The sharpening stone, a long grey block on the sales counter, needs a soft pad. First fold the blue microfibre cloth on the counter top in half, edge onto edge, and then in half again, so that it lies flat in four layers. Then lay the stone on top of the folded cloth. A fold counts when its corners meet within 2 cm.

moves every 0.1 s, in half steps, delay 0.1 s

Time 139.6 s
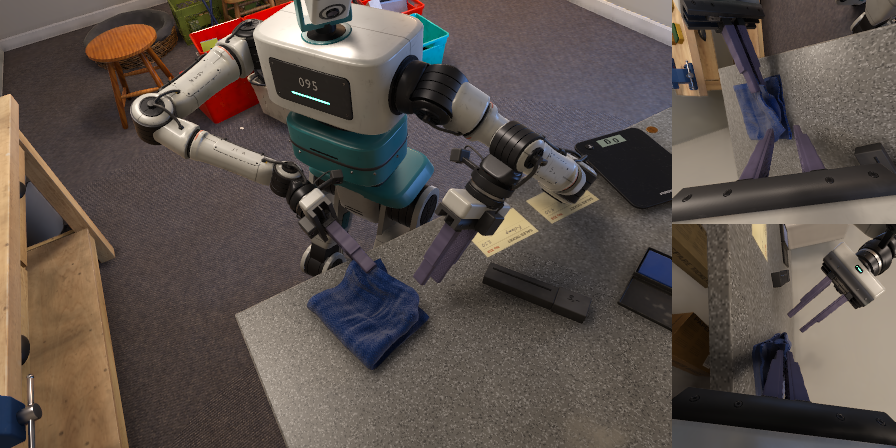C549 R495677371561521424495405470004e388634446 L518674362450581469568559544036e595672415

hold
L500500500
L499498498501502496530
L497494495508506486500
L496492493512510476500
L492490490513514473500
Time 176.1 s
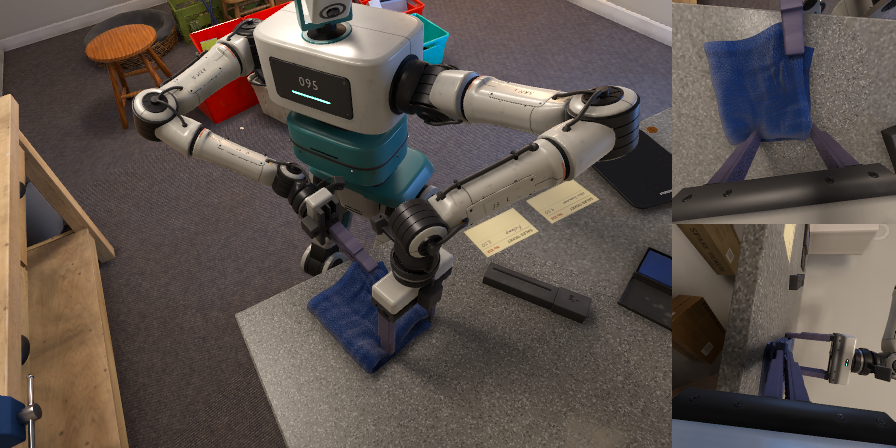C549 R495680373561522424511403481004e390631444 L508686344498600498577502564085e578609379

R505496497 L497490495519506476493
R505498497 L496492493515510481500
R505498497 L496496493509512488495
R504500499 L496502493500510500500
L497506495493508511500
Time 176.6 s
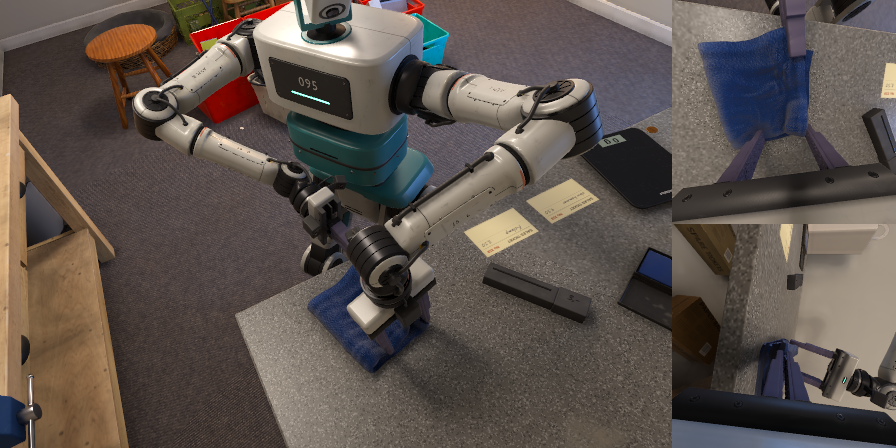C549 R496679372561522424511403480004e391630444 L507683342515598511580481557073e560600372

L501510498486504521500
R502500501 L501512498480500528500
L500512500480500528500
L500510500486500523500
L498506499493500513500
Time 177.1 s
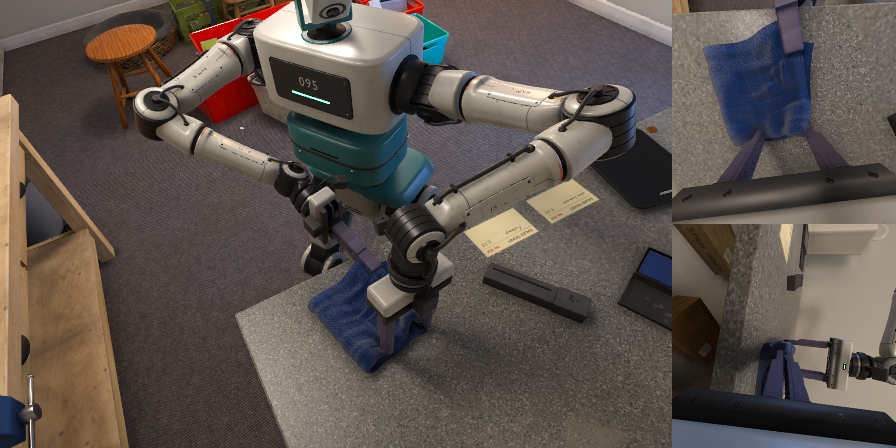C549 R497679372561522424511403481004e392630444 L507686342496600497583505556073e576607378

L500502500497500503500
hold
hold
L502502501502500499505
L505502503502500499511
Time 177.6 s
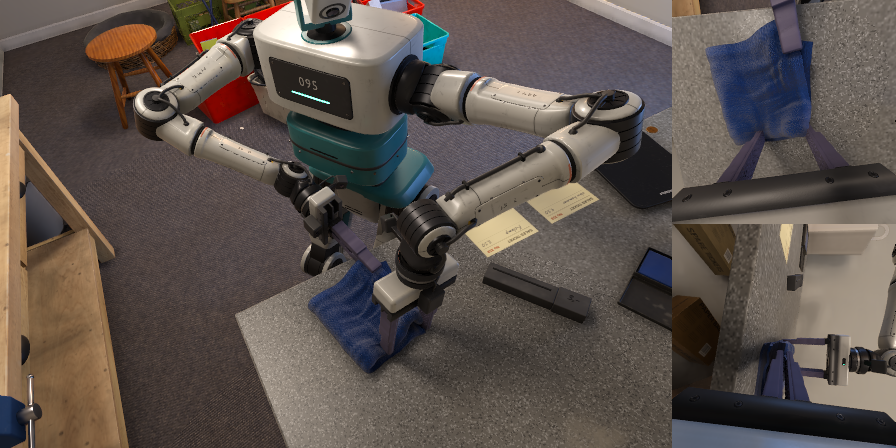C549 R497679372561522424511403481004e392630444 L507686342490599493582512555073e581611380

L507500504501500498500
L507500504501500498516
L505502503501500498500
L503502503501500498504
L503500503e500504500
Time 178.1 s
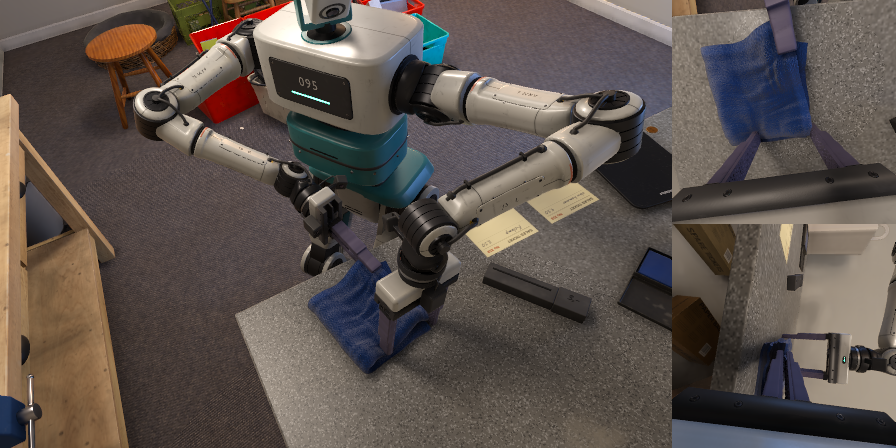C549 R497679372561522424511403481004e392630444 L509687343492599494583510556093e581612380

L503500503502500499500e497504497
L503500503503500495500e491496494
L502498501504500493500
L501496498507500487500
L501492498513502483500
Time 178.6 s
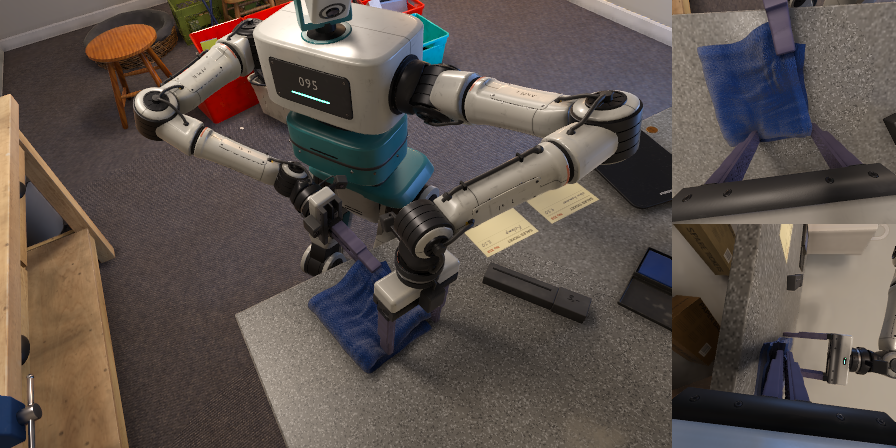C549 R497679372561522424511403481004e392630444 L509686344496600497583505556093e580611379

L501492498513504481500
L501492498511504482500
L500496500507504489500
hold
hold
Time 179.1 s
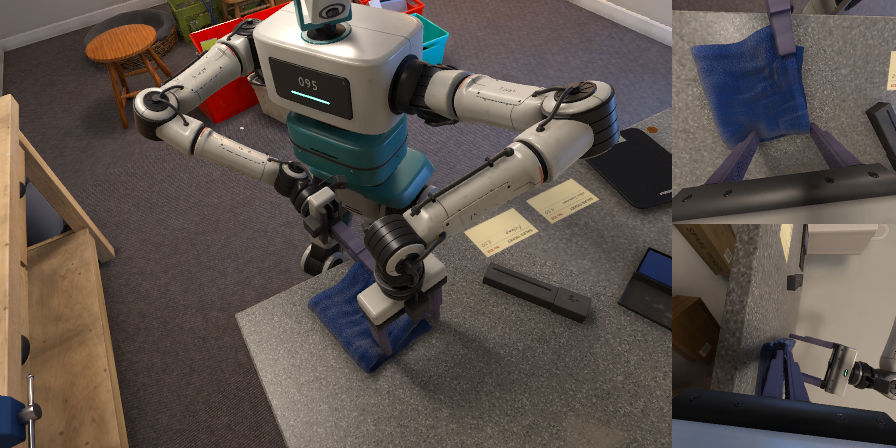C549 R497679372561522424511403481004e392630443 L509684343510599506584488553093e568603374

L499500498500502500492
L495500495501504498490
L493502494501506496490
L493502494501506498500
L495502495500506500490
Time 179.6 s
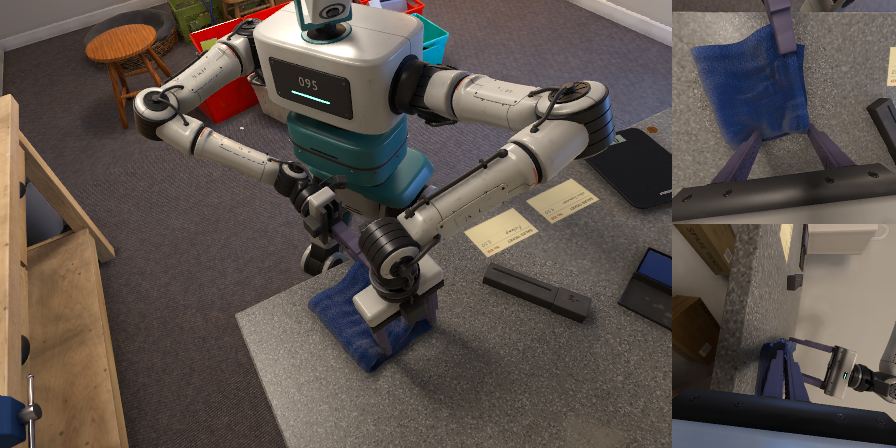C549 R497679372561522424511403481004e392630444 L508684342511599506586487550083e565602374

L495504495499504504490
L497508495493502513497
L501510498488500524500
L502510501484500529500
L500510500485500525506
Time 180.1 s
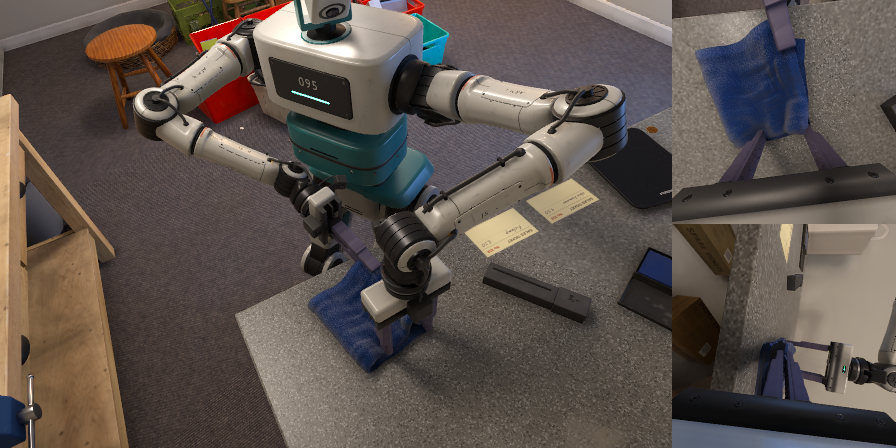C549 R497679372561522424511403481004e392630444 L507685341501600501588498548070e572606376

L497506497492496514500
L497502495499492504510
L495504495501490498500
L497504495501492498500
L499504496
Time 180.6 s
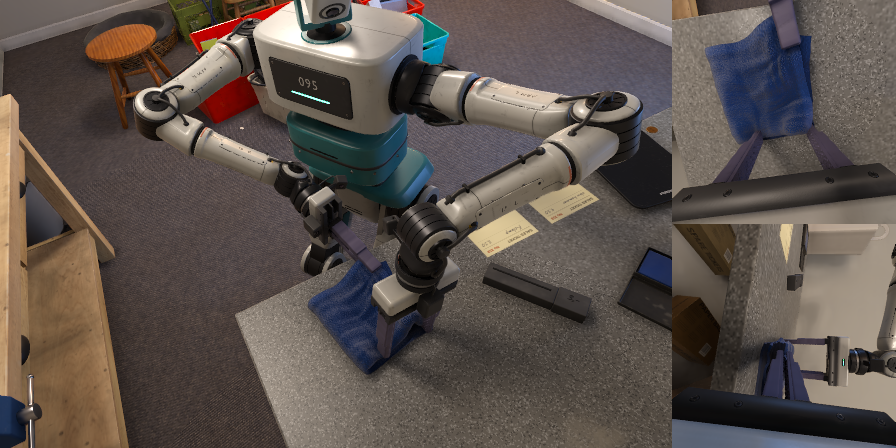C549 R497679372561522424511403481004e392630444 L507686340490599493584512552080e580611379

L501504498500498500500
L501504498500498500500
hold
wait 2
R497506497 L500504500501500498500
R495510495 L498504499501500498504
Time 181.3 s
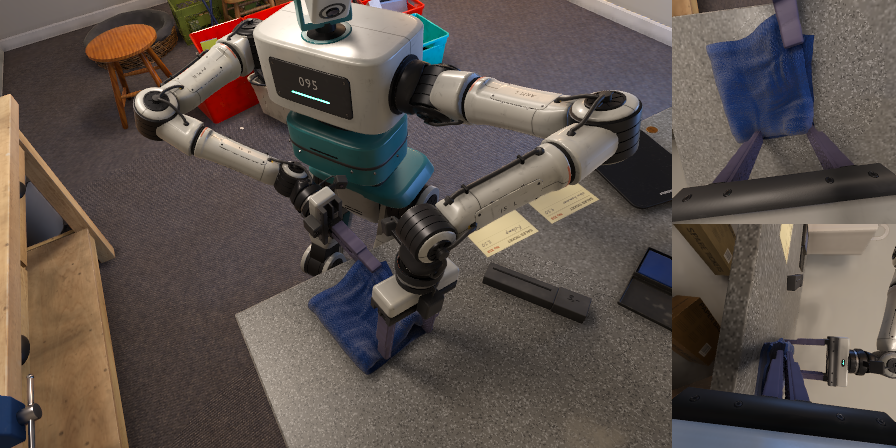C549 R497679372561522424511403481004e392630444 L507686340490599494584512553080e579611379

R495512497 L499504498502500499500
R497510497 L497504497502500499507
R497506497 L497504497
L499504498
hold
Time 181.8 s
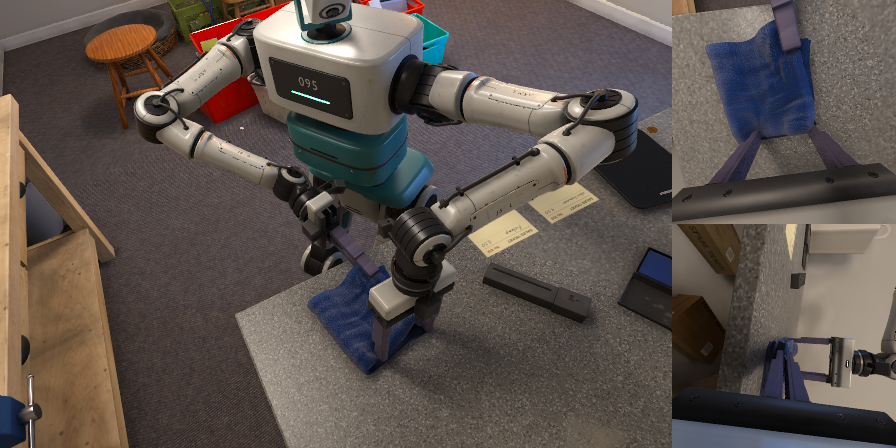C549 R496681372561522424511403481004e391632444 L506686340492600495584510553087e578609378

hold
L499500498504500491500
L501496498508500484507
L502496501510500484500
L505496503507502487514
L507498504504504493500
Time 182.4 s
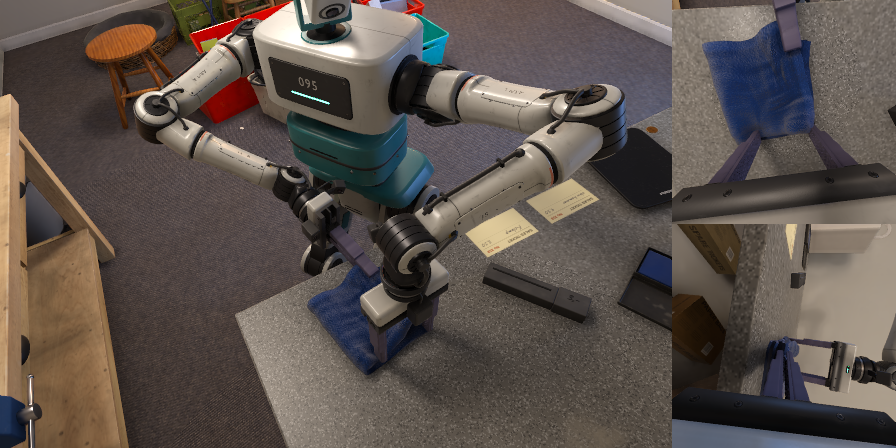C549 R495682371561522424511403481004e391632444 L506685340501600500584499553087e571605375

L508500502501504498520
L508502502499502502500
L507504504499502504506
L507504504497500505500
L507504504496500507506
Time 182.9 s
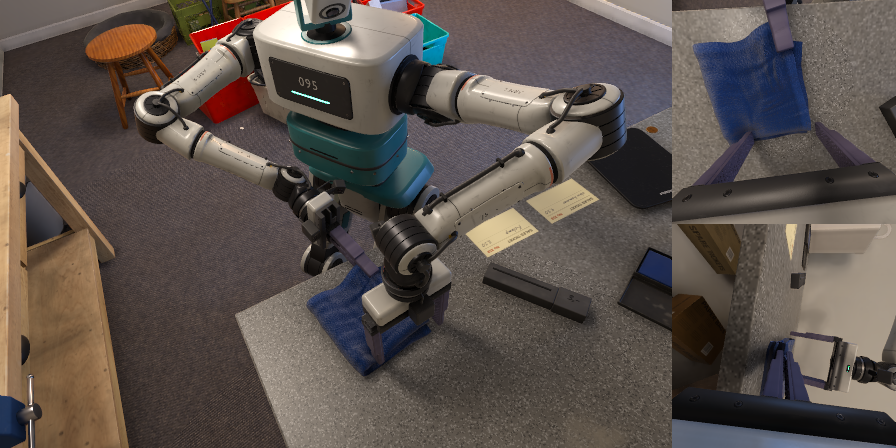C549 R496681371561522424511403481004e391632444 L508685341502600502586497551113e572605376

L507504504
L505502503500498500500
hold
hold
R498500501
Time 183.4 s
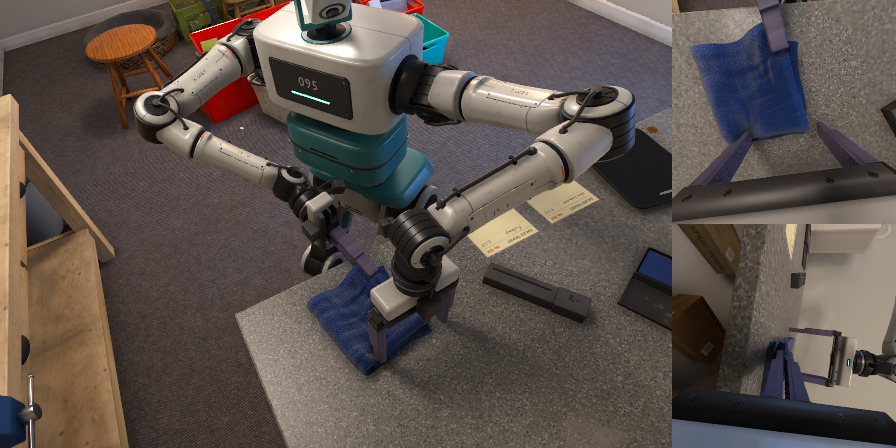C549 R496681371561522424511403481004e391632444 L509686341498600499586502552119e576608378

R497498503500500500512
R498496501
R501494498
R501494498
R500494500
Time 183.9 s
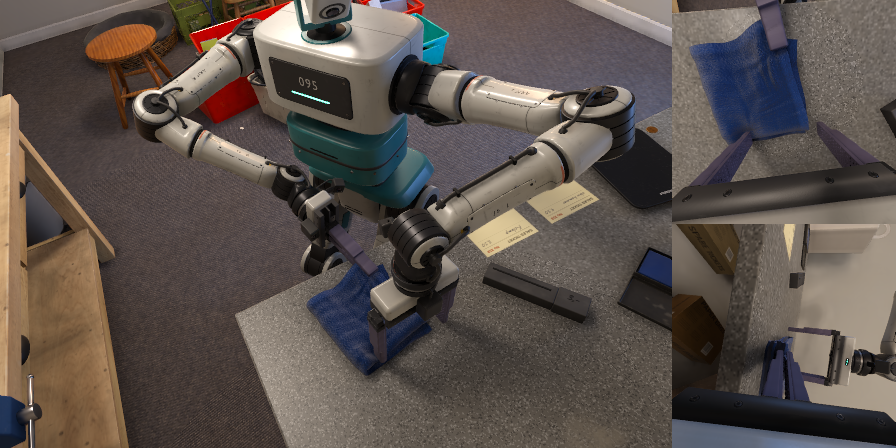C549 R495681372561522424511403480004e391632444 L509686341498600499586502552119e576608378

R497496503
R494498507
R492500508
R492500508
R491500510
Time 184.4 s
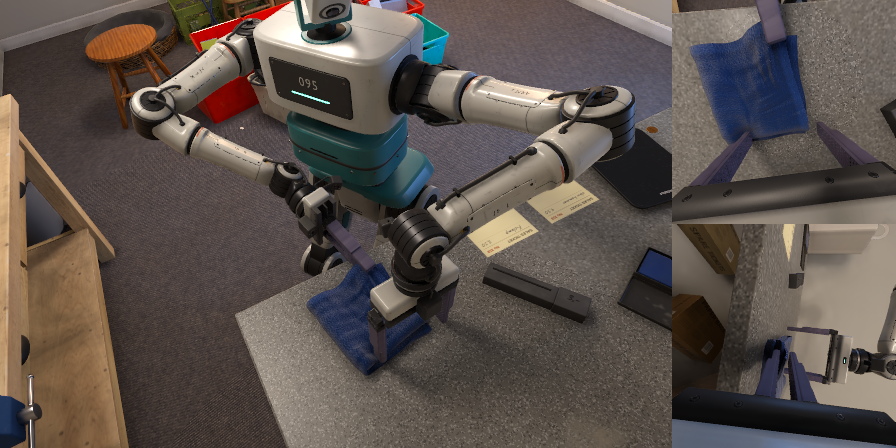C549 R494680373561522424511403480016e389630445 L509686341498600499586502552119e576608378

R491500510
hold
hold
hold
hold
R499502504
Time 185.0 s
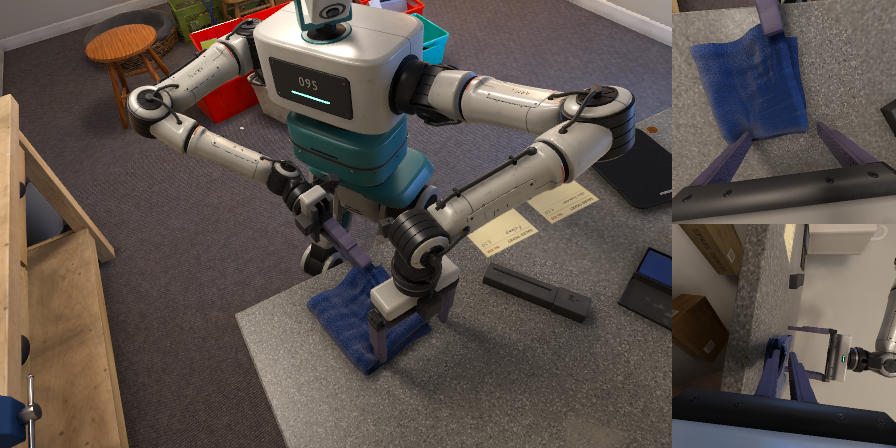C549 R492680375561522424511403481016e388630446 L509686341498600499586502552119e576608378

R497504505
R497504503
R499504504
hold
hold
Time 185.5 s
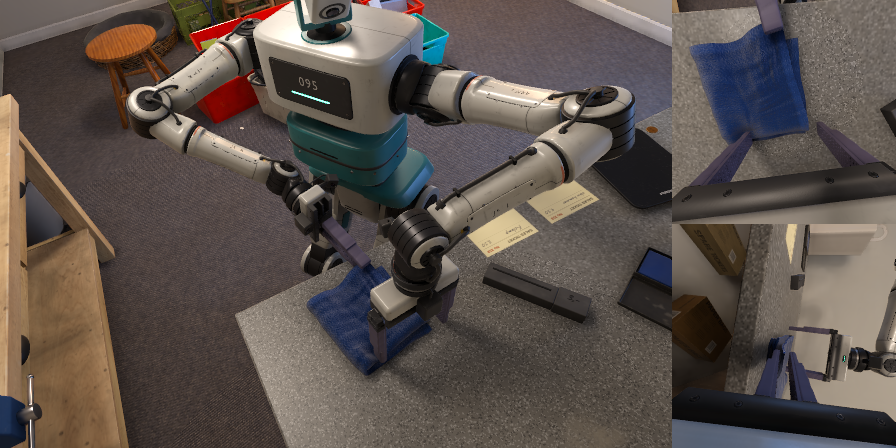C549 R492680376561522424511403481016e387631447 L509686341498600499586502552119e576608378

hold
R500502500500500500492
R499502502500500500484
R499502502
hold
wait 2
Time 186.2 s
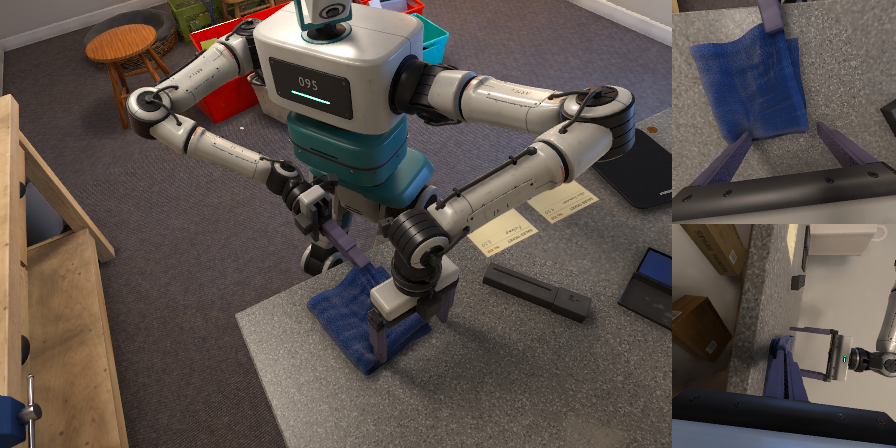C549 R492681376561522424511403481002e387631447 L509686341498600499586502552119e576608378

hold
R500498500
R500496500
R502494499
R511496497
R518498496
R519500497
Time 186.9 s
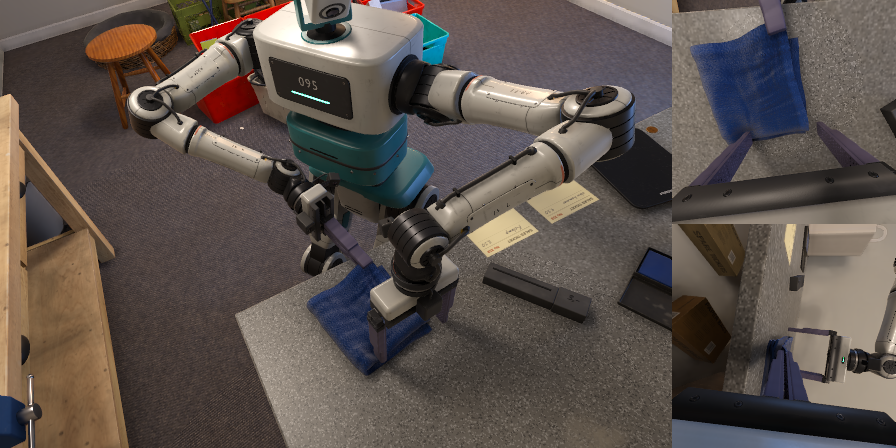C549 R493680376561522424511403481002e388630446 L509686341498600499586502552119e576608378

R518502496
R511502497
hold
hold
hold
R502506501
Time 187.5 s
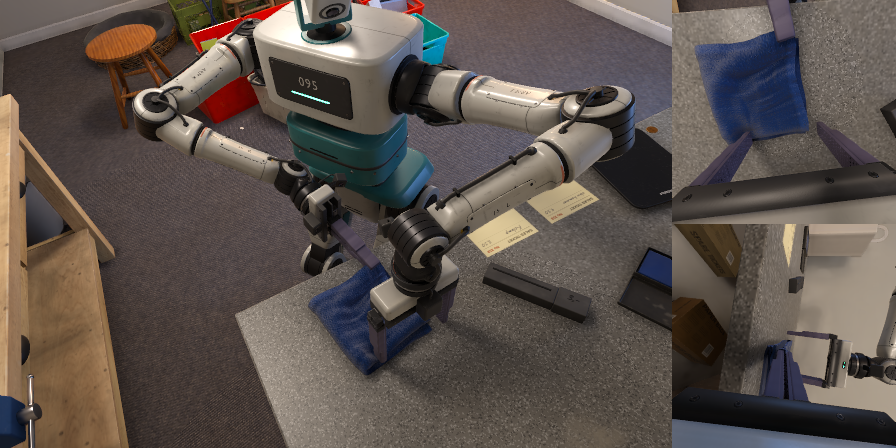C549 R496680375561522424511403481002e391631444 L509686341498600499586502552119e576608378

R502510501
R502512499
R502510499
R502506501
hold
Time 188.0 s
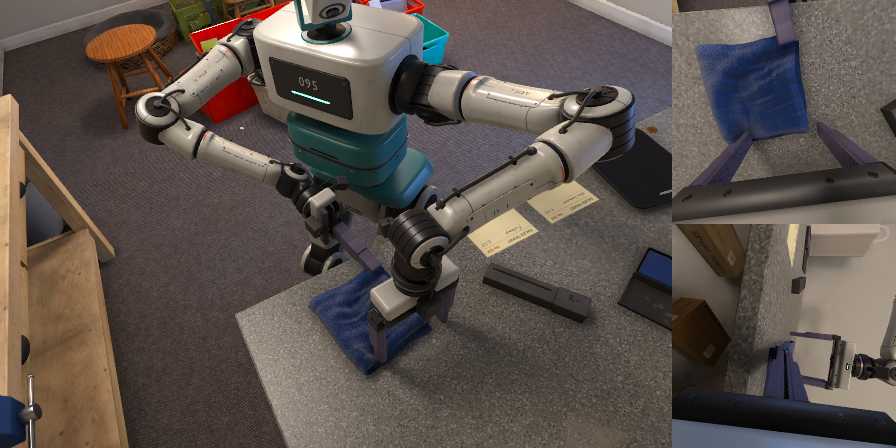C549 R497682375561522424511402481002e391633444 L509686341498600499586502552119e576608378

hold
R500504500 L500490500501498498500
R500506500 L500478500501494496496
L499468504501490496500
L496464507501490498466
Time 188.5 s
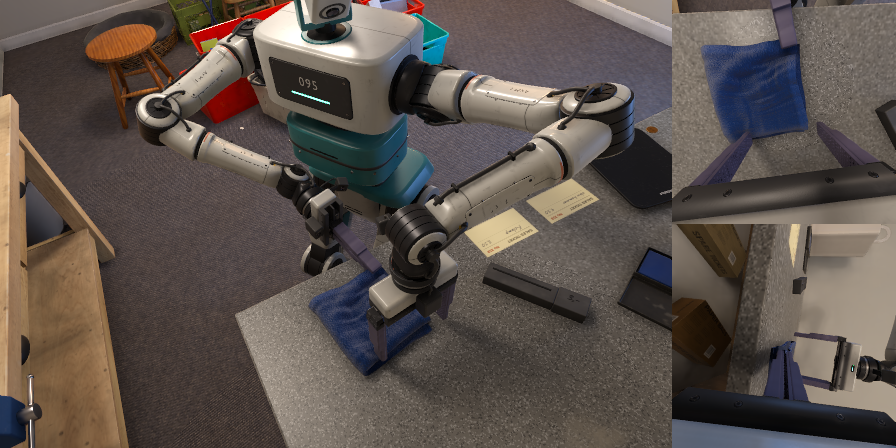C549 R497683375561522424511402481002e391633444 L510683342500600500584500554119e575606378

L489468520
L478476536502500501460
L468486551500500500470
L461494562500500500475
L460500564e485488496
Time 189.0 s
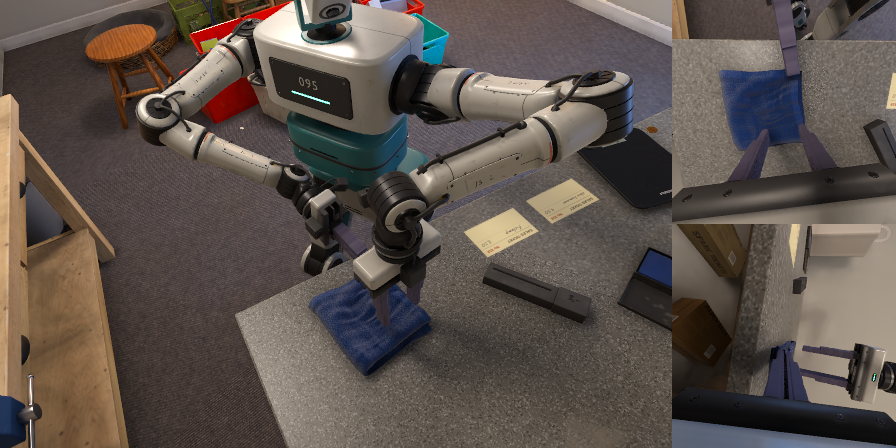C549 R497683375561522424511402481002e391634444 L505676349501600500582500557055e573602379

L463506561
L468512550
L476518537
L486524521
L494526507
